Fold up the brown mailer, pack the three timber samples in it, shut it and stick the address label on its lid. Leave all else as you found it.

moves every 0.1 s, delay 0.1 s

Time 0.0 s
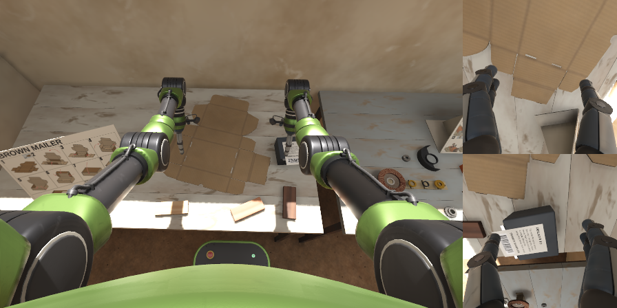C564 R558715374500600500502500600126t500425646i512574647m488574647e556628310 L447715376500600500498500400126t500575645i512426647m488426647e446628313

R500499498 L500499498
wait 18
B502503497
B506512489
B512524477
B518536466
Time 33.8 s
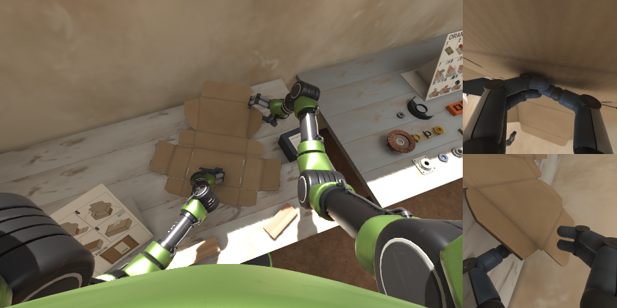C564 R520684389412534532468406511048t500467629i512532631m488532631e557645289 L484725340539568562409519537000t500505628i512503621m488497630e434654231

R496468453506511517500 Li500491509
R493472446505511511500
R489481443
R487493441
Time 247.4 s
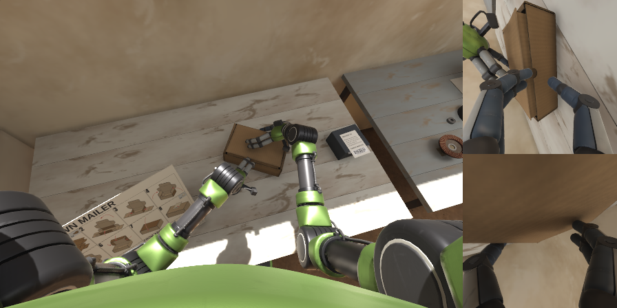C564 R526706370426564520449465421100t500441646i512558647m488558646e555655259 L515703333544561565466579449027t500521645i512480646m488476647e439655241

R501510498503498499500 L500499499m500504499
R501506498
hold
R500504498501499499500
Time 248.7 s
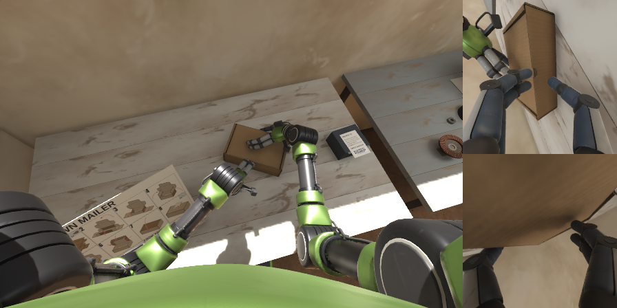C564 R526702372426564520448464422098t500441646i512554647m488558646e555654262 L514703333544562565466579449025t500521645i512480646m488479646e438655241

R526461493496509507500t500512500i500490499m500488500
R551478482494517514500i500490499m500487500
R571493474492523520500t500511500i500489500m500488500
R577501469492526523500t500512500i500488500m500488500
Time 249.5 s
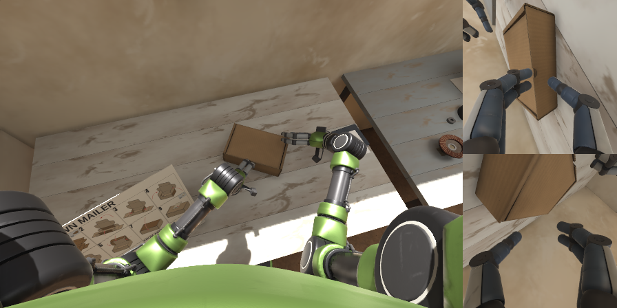C564 R561691360420541545440434454051t500465646i512532647m488533647e557656249 L514703333544562565466579449025t500521645i512480646m488479646e438655241

R574518465491527523500t500504499i500497499m500497499
R574520466491527522500t500512497i500491498m500491498
R575521468491527522500t500502500i500499500m500499500
R575521471491526522500t500510498i500492499m500492499
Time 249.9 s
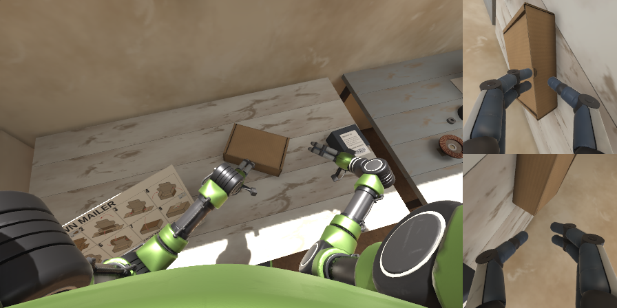C564 R589698348430525567452414482028t500477644i512522646m488523645e558656249 L514703333544562565466579449025t500521645i512480646m488479646e438655241

R577519475491526523500t500499501i500501501m500500501
R578517479491526523500t500505499i500496500m500497500
R579515484491527523500t500496501i500503501m500502501
R577512488491526522500t500497501
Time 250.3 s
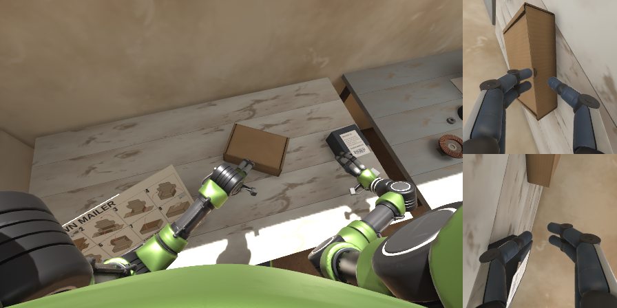C564 R612703342445516582472404500024t500480644i512520646m488521646e568654253 L514703333544562565466579449025t500521645i512480646m488479646e438655241

R564508492493522518500
R548504495494516513500
R527502498496509507500
R512500499
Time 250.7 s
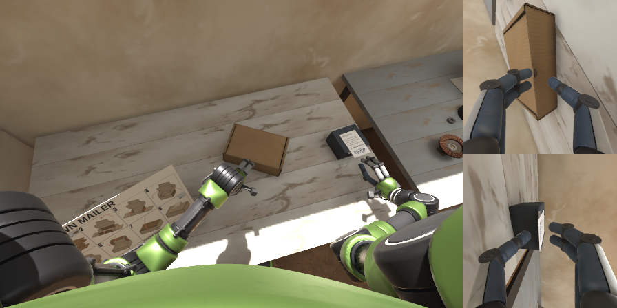C564 R634706340464514592494401512029t500476645i512522647m488523646e579652257 L514703333544562565465579449025t500521645i512480646m488479646e438655241

hold
hold
hold
hold
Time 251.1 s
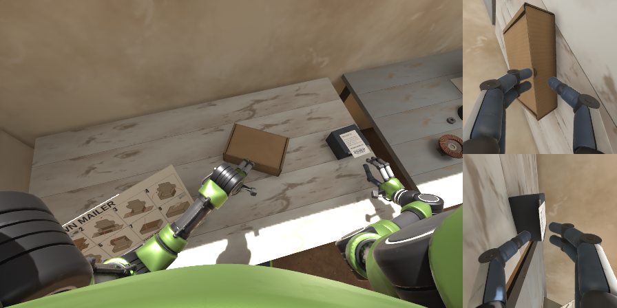C564 R635706340465514592495401513029t500476645i512523647m488523646e580651257 L514703333544562565465579449025t500521645i512480646m488479646e438655241

hold
hold
R498498500
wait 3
R496500508
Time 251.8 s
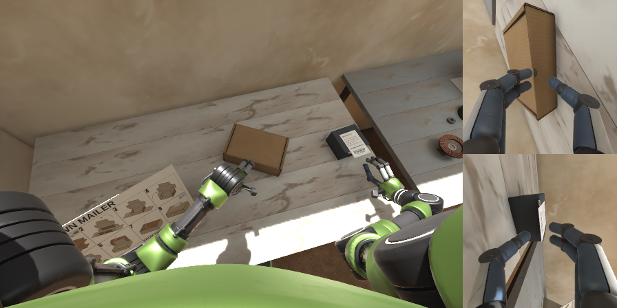C564 R635706340465514592495401514029t500476645i512523647m488523646e580651257 L514703333544562565466579449025t500521645i512480646m488479646e438655241

R494501518500501500500
R491502526
R490501528t500504500i500496500m500496500
R490501523t500505500i500495500
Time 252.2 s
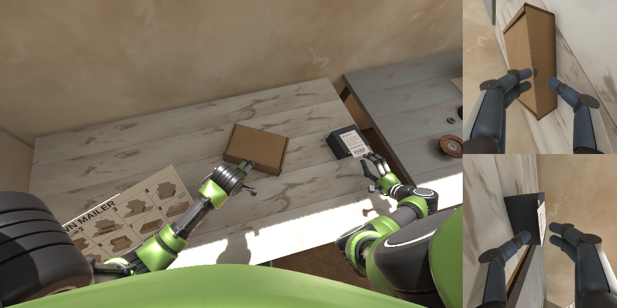C564 R633707347465514593495401514028t500477645i512522647m488522646e580651259 L514703333544562565465579449025t500521645i512480646m488479646e438655241

R492499516i500495500m500495500
R495499508t500505500i500495500m500495500
Rt500505500i500495500m500495500
Rt500505500i500495500m500495500
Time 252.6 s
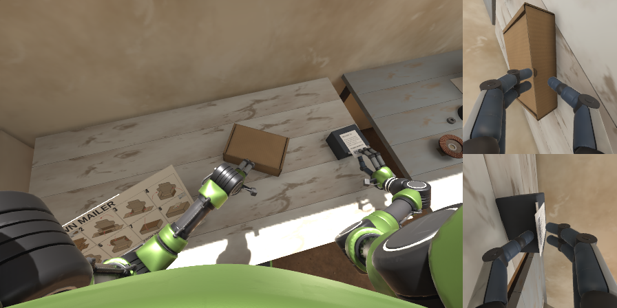C564 R631707352465515593495401514016t500483645i512516647m488516646e580651261 L514703333544562565466579449025t500521645i512480646m488479646e438655241

R499499500t500505500i500495500m500495500
Rt500505500i500495500m500495500
Rt500505500i500495500m500495500
Rt500505500i500495500m500495500
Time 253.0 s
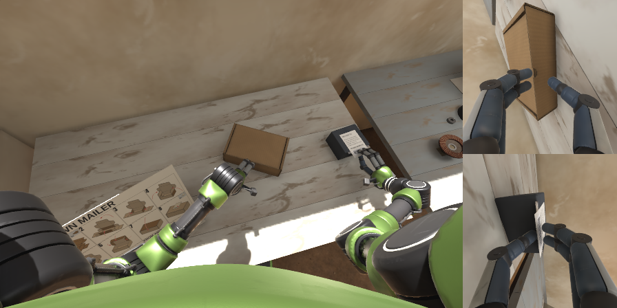C564 R631707352465515593495401514004t500489645i512510647m488511647e580651261 L514703333544562565465579449025t500521645i512480646m488479646e438655241

Rt500505500i500495500m500495500
Rt500504500i500495500m500495500
Rt500502499i500498499m500498499
Rt500507496i500494497m500495497
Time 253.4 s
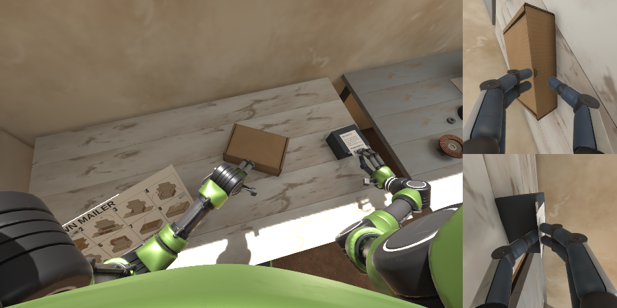C564 R631707352465514593495401514000t500492646i512507647m488507647e580651261 L514703333544562565466579449025t500521645i512480646m488479646e438655241

R499498499t500512493i500491495m500492495
R499490497m500491496
R500480495t500512494i500490495
R501466492t500511495i500490496
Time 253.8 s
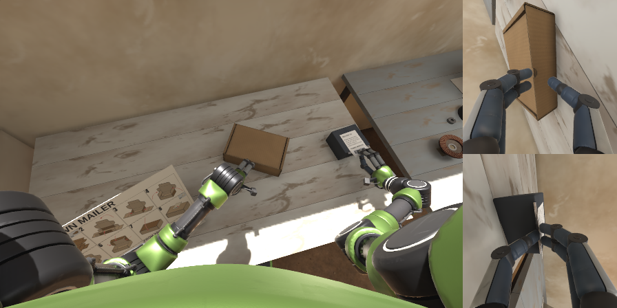C564 R631704351465515593495401514000t500494644i512507646m488507646e579651260 L514703333544562565466579449025t500521645i512480646m488479646e438655240

R503454489m500491496
R503445488
R503444487
R502458491
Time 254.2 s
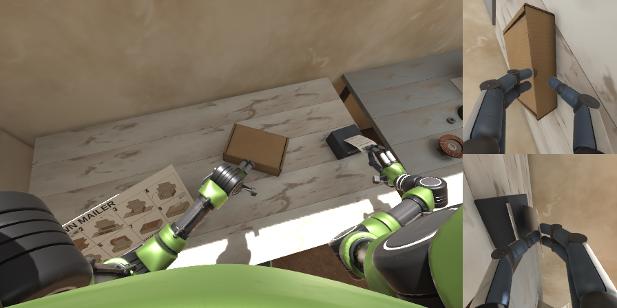C564 R633687348466515593495401514000t500494644i512506646m488507646e576652257 L514703333544562565466579449025t500521645i512480646m488479646e438655241

hold
hold
hold
hold
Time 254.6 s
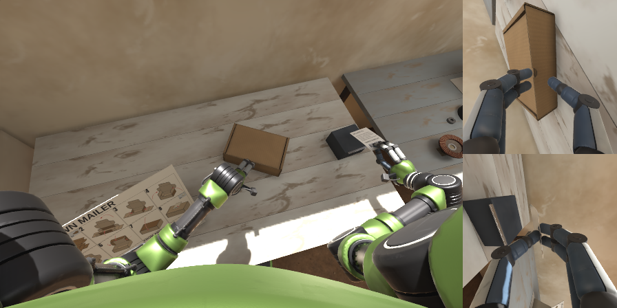C564 R633684347466515593495401514000t500494644i512506646m488507646e575653257 L514703333544562565466579449025t500521645i512480646m488479646e438655241

R499499498501500500500
hold
hold
R475485510488503503500 L497491508498509504500t500496500i500505500m500504500
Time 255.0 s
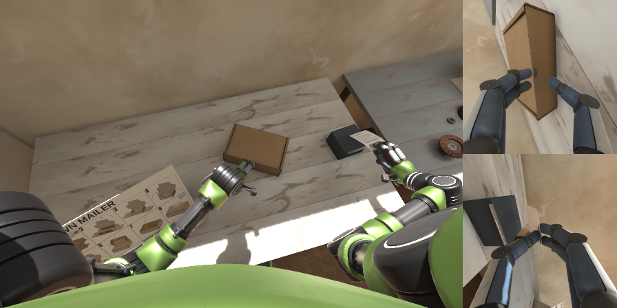C564 R633684347466514593495401513000t500494644i512506646m488507646e575653257 L514703333544562565466579449025t500521645i512480646m488479646e438655241

R451472520477507506500 L495484518497518509500
R427466527469511505500 L494479528495526513500t500496500m500505500
R417470525469515501500 L494482533495529514500t500499500i500501500m500501500
R412478521474517495500 L496486536495529514500t500491497i500506498m500507498
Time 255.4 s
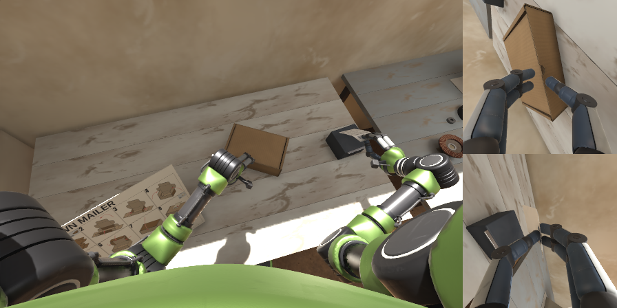C564 R614676354474539588503409541000t500494644i512506646m488507646e566654256 L513698340550570551445571457016t500517645i512484646m488484646e445656249

R410485516480518491500 L498490537495529514500t500498499i500502499m500502499
R409493511489519488500 L500494537495529514500t500492497i500507498m500507498
R408499506496519486500 L501496537495529515500t500501501i500500501m500500501
R408504501504519486500 L502498538495529515500t500495499i500504499m500504499
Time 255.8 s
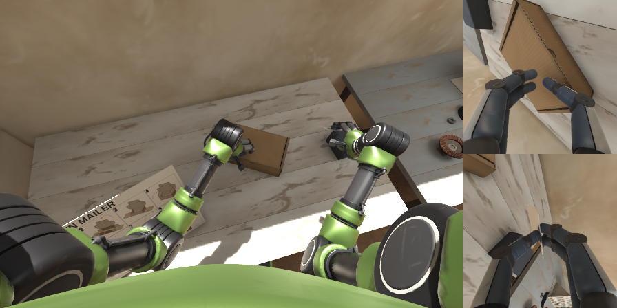C564 R585673359499557582503418557000t500494644i512506646m488507646e556656247 L513696352552580529423559475005t500511643i512489645m488489645e455653266

R408508497511518488500 L502498538495529515500t500504503i500496502m500497502
R409512493518517491500 L503497538495529514500t500504502i500497501m500497501
R409515489523515495500 L504496538496529514500
R410517485524511500500 L504494537496529514500
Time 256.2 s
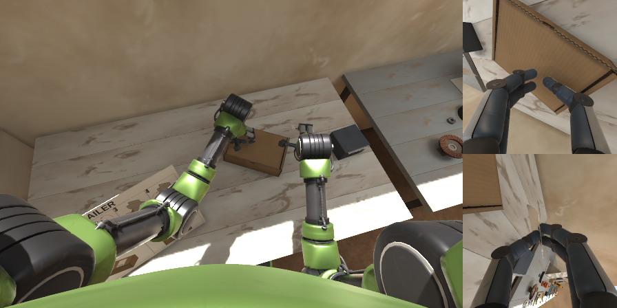C564 R556676358524542588502410543000t500494644i512506646m488507646e557655233 L514696364545589508411545501011t500515645i512486646m488486646e464646284

R413518483522507503500 L504492536496528514500
R428516484515503504500 L503492529496524512500
R447513487 L502492521498518509500
R469507492 L501495511499510505500
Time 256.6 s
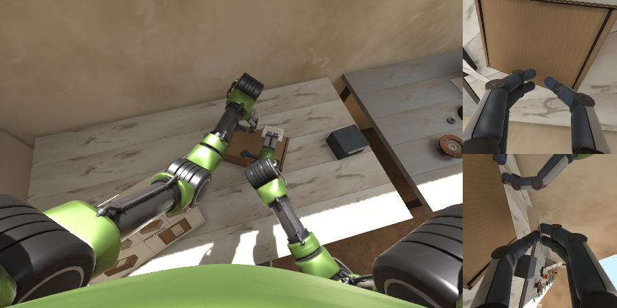C564 R530681353529524592507403523000t500494644i512506646m488507646e562655232 L515694375530595491409532527013t500515646i512486646m488485647e472635298

hold
R495501497500500500500
hold
L499499499
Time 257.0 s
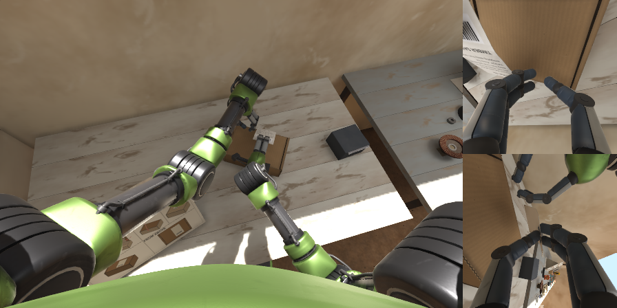C564 R528682352529524592507403523000t500494644i512506646m488507646e563655234 L515693376529595491409531529013t500515646i512486646m488485647e473634300

hold
R499504500499500500500
R499511499497500501500
R499518498495500501500
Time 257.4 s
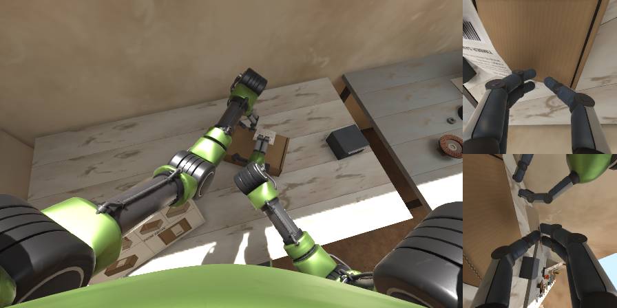C564 R528683352529525592508403524000t500494644i512506646m488507646e562655234 L515693376529595491409531529013t500515646i512486646m488485647e473634300

R499521497494501502500
R499522497494501502500 L508500495
R498522496493501503500 L522501489
R498522494491500503500 L536503483500501500500
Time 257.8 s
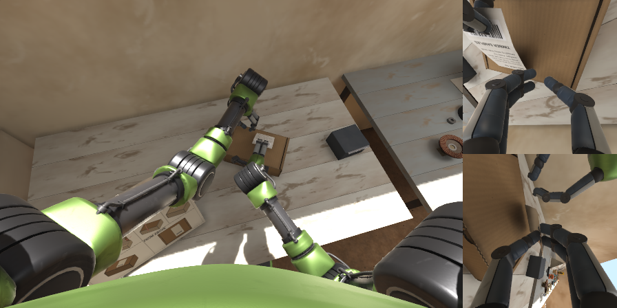C564 R528691351530532590510405531000t500494644i512506646m488507646e561655235 L517693375529595491409531528013t500515646i512486646m488485647e474634299

R497521492488500504500 L544504480
R498518492487500504500t500509496i500490495 L544511481
R498514494489500504500 L540520483
R498509496492500503500 L530524487
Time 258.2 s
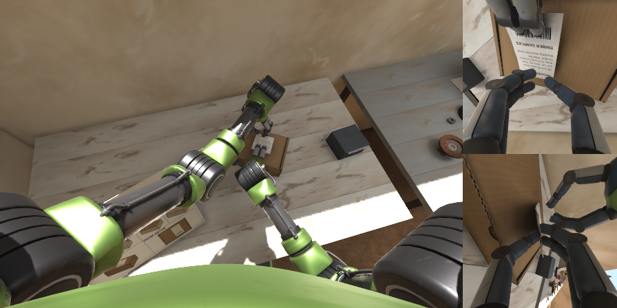C564 R527698349528546584514411544000t500494644i512506646m488507646e560655236 L533698368529595490409530529013t500515646i512486646m488485647e481631299

R498505497 L517521492
L507514497
L501511498
L499509498
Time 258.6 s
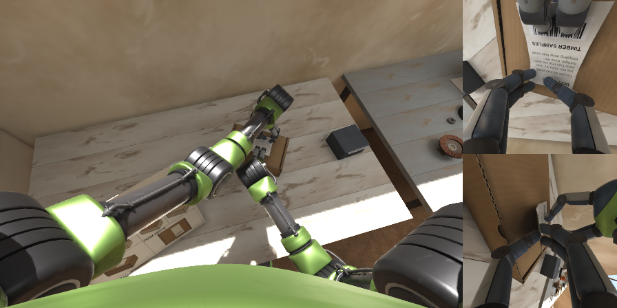C564 R527699349527549583515413546000t500494644i512506646m488506646e560655237 L536702368529595491409530529010t500512644i512486646m488485647e485629300

hold
Lt500505502
Lt500507503
Lt500508504
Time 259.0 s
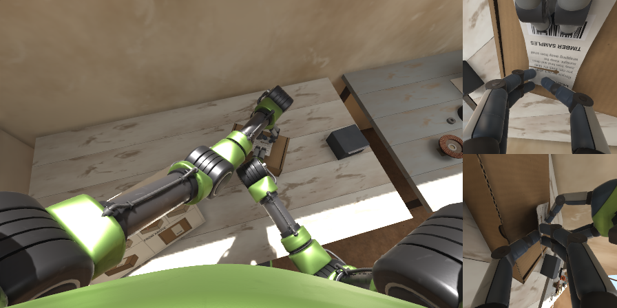C564 R527699349527549583515413546000t500494644i512506646m488506646e560655237 L536703368529595491409530529007t500510643i512486646m488485647e485628300

Lt500510504
R500498499t500507497i500493497m500493497 Lt500511505
R500495499t500502499i500497499m500498499 Lt500511505
R500491499t500499500i500501500m500501500 Lt500512505
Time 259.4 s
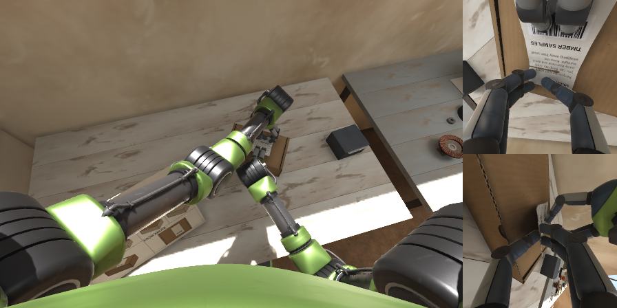C564 R527698349527548583515413546000t500493645i512506646m488506646e560655237 L536703368529595491409530529008t500511644i512486646m488485647e485628300

R500492499t500498500i500502500m500502500 Lt500513505
Rt500497499i500504500m500504500 Lt500514505
Rt500497499i500505500m500505500 Lt500515505
R499498498t500489499i500513500m500513500 L499507498t500515505
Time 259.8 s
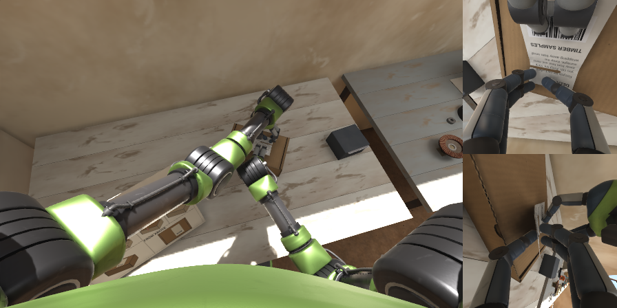C564 R527697349527549583515413546005t500487646i512509646m488510646e560655238 L536702368529595491409530529009t500512644i512486646m488485647e485628300

R499498497t500486499i500513500m500513501 Lt500516505
R498498496t500487499 Lt500517505
R498499495t500491499
R498499494i500503500 Lt500518505
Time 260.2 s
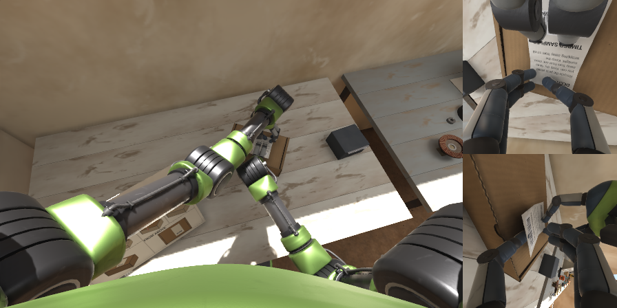C564 R527697349527548583515412546034t500470646i512522646m488522647e559655237 L536702368529595491409530529010t500512644i512486646m488485647e485628300

R497499493t500499499 Lt500519505
R497499493t500502499m500501500 Lt500519506
R497499493t500503499 Lt500519506
Rt500504499 Lt500520506
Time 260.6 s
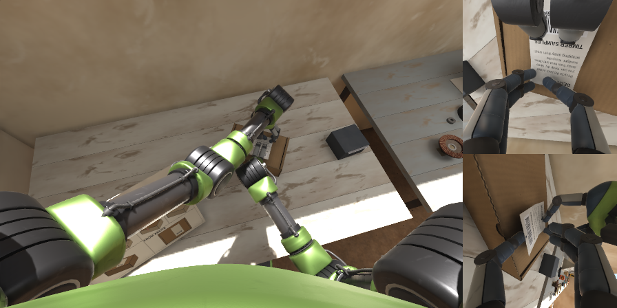C564 R526697348528548583515412545035t500471645i512523646m488523647e560655237 L537702368529595491409530529011t500513645i512486646m488485647e485628300

Rt500504499
Rt500505499 Lt500520505
Lt500521505
Rt500504499
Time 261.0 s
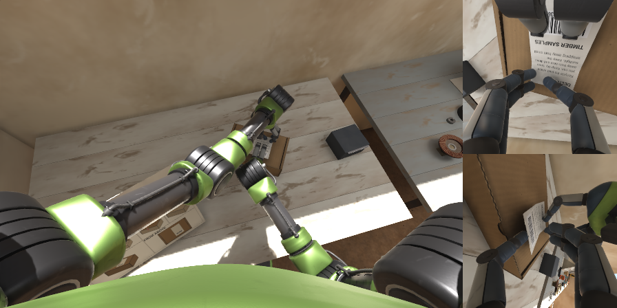C564 R526697348527548583515412545031t500474645i512523646m488523647e560655237 L537702368529595491409530529011t500514645i512486646m488485647e485628301

hold
R499499498t500503499 Lt500522505
hold
R499499498
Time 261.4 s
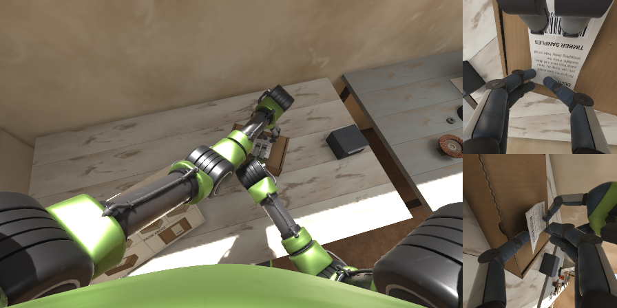C564 R526697348527548583515412546029t500476645i512523646m488523647e560655237 L537702368529595491409531529011t500514645i512486646m488485647e485628301

R498499497 Lt500522505
R498500495t500501500 Lt500523505
R498500495
R497500494
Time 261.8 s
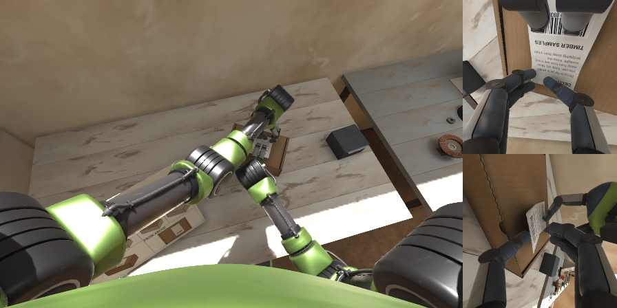C564 R526697347527548583515412546030t500476646i512523646m488523647e560655237 L537702368529595491409531529012t500514645i512486646m488485647e485628301

R497499494
R497499494 Lt500524504
Rt500500499
Rt500499500
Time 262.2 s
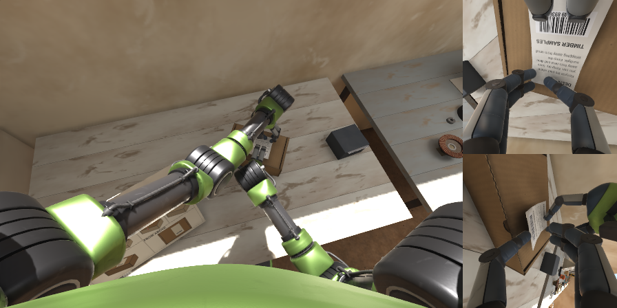C564 R525697346527548583515412546029t500477645i512523646m488523647e561655237 L537702369529595491410531530013t500516645i512486646m488485647e485628301

hold
Lt500522505
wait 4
R499501501
hold
hold
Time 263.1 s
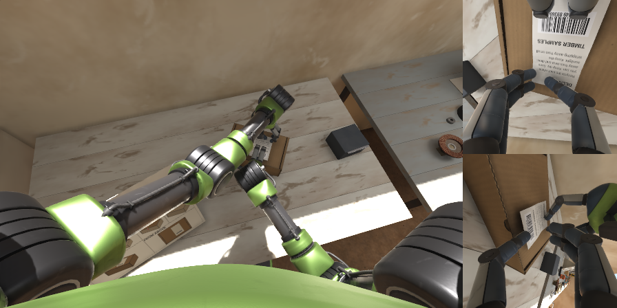C564 R525697346527548583515413546029t500476645i512523646m488523647e561655236 L537702368529595491410531530013t500516645i512486646m488485647e485628301

hold
R495497488501500499500 L494500497
R492494474502500499500 L493492494
R495490463503500499500 L489490481
R501487460503500499500 L486494468t500514503
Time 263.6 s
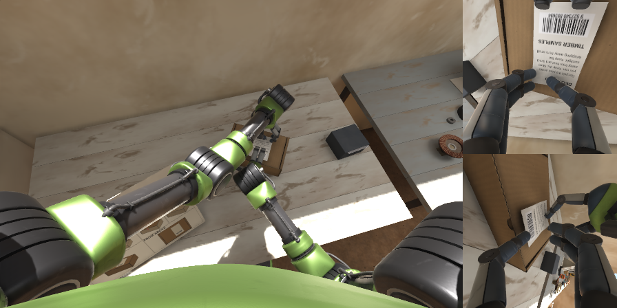C564 R524695339528547584515412545029t500476645i512523646m488523647e564654232 L536700366529595491409530529027t500530649i512486646m488485647e483631298

R510485459503500499500 L488504468t500505501
R517485460 L492512477t500497500
R521486462502500499500 L496516489t500492499
R523487465502500499500 L498518494t500491498
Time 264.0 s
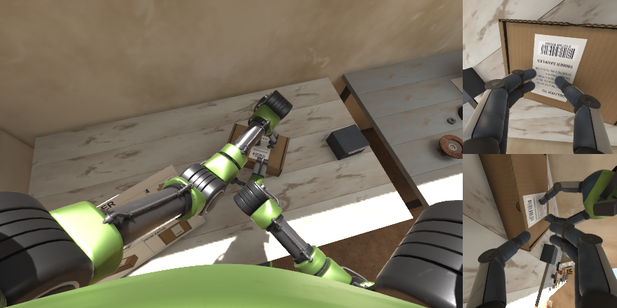C564 R528691328528545585514411542029t500476645i512523646m488523647e575651224 L534700360529595492409530530029t500532650i512486646m488485647e480637292

R523487466 Lt500490498
R522487467502500499500 L501513495t500491498
R516490476 L502503494t500492498
L500491491t500497500
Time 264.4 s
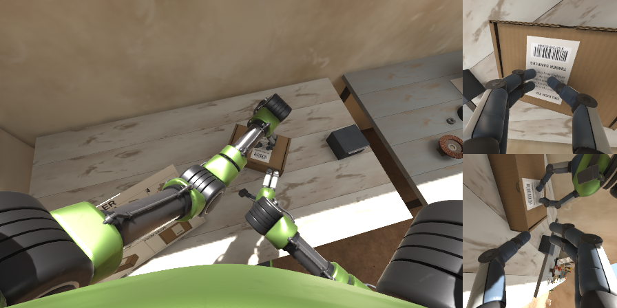C564 R535687316528543586513410541029t500476645i512523646m488523647e587646217 L533702359528596492409529529013t500516645i512486646m488485646e480637291

L494488480
L489489470
R498499498500500500500 L488501470
L492511480
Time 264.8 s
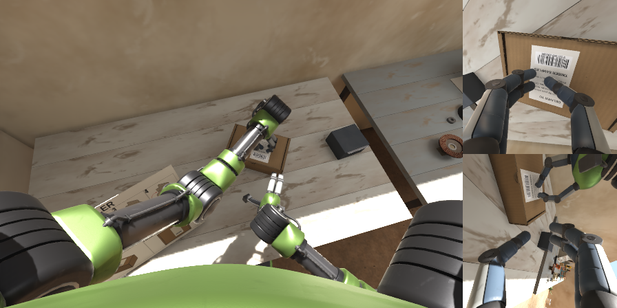C564 R536686314528542586513409540029t500476645i512523646m488523647e587645216 L531699352529595491409530529012t500515646i512486646m488485646e475642284

L496515491
L499514498
hold
L500506499t500503501
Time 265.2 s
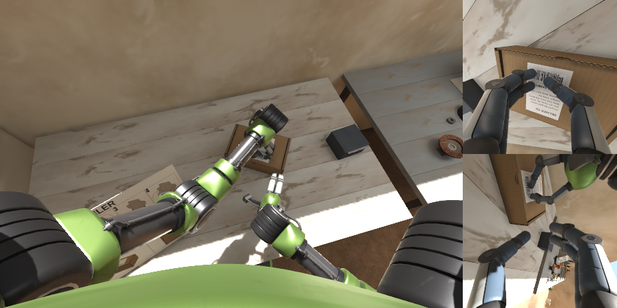C564 R536686314528543586513409540029t500476645i512523646m488523647e587645217 L530703350529595491409531529010t500513644i512486646m488485646e474643284

hold
Lt500506502
hold
Lt500507503
Lt500508503
hold
Lt500509503
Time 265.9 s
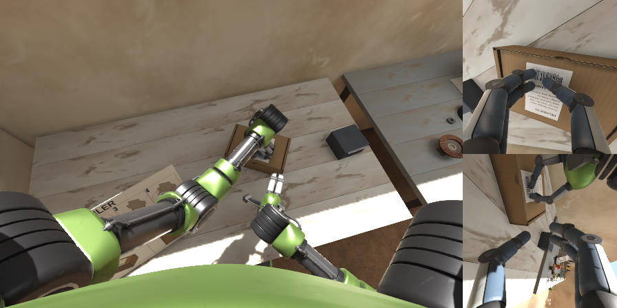C564 R536686315528542586513409540029t500476645i512523646m488523647e587645217 L530703350529595491409530529010t500513644i512486646m488485646e474643284

Lt500509504
R500500499 Lt500510504
hold
Lt500510504
Lt500511504
hold
Lt500511504
Lt500512504
L499500499
L499488499t500512504
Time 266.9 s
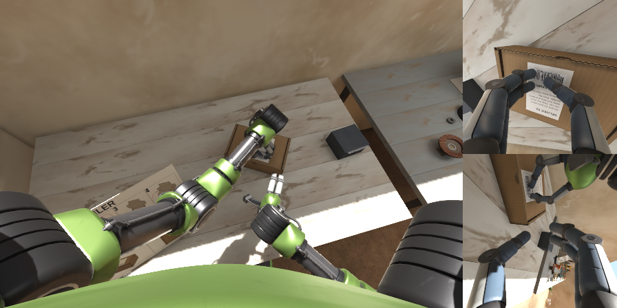C564 R536686314528542586513409540029t500476645i512523646m488523647e588645217 L530703350529595491409531529012t500514645i512486646m488485646e474643284

L487475501502501500500t500521503i500491500m500492500
L465462504508501500500t500526500i500486500m500487500
L444454506513500500500t500509498m500488500
L432452507517499499500t500498497
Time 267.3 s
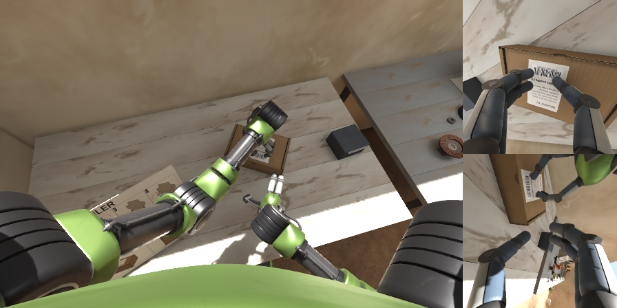C564 R536686314528543586513410541029t500476645i512523646m488523647e587645216 L524695350529596495410529531042t500537648i512477647m488477647e468647279

L429451508518499499500t500492498
L429452509518500500500t500494499
L429452510518500501500
L429453510517500501500
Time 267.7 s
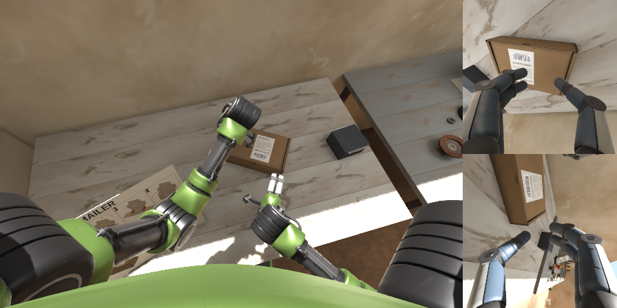C564 R536686314528543586513409540029t500476645i512523646m488523647e588645217 L502679354530594514410524536041t500530646i512472646m488472647e458652270

L436457508516500500500
L449466505513499500500
L466477503509499500500
L482488501
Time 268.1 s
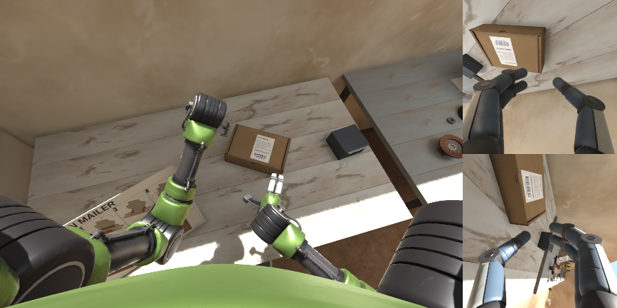C564 R537686314528543586513410540029t500476645i512523646m488523647e588645216 L481665357530590531410517539040t500530646i512472646m488472647e451654264

L493495500502500501500
hold
hold
hold
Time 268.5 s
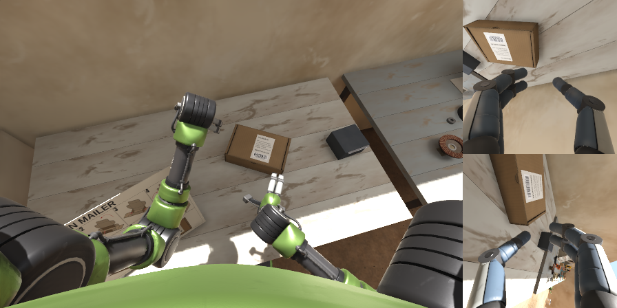C564 R536686314528543586513410540029t500476645i512523646m488523647e588645216 L479663358530590532410516540040t500530646i512472646m488472647e451654263

hold
hold
hold
hold
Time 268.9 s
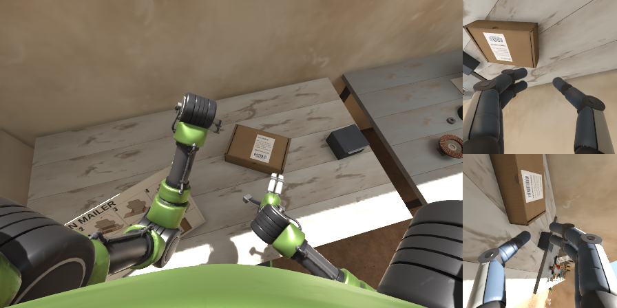C564 R536686314528543586513410540029t500476645i512523646m488523647e588645216 L480664357530590532410515540040t500530646i512472646m488472647e451654263

hold
hold
hold
hold
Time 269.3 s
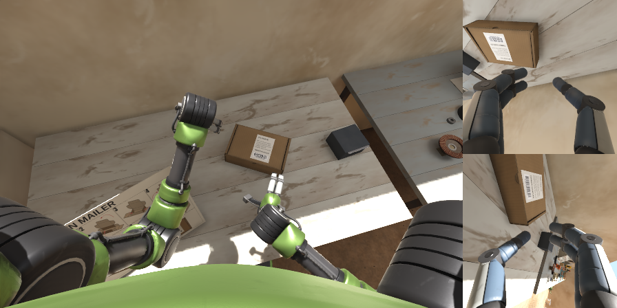C564 R536686314528543586513410540029t500476645i512523646m488523647e588645216 L480664357530590532410516540040t500530646i512472646m488472647e451654263

done
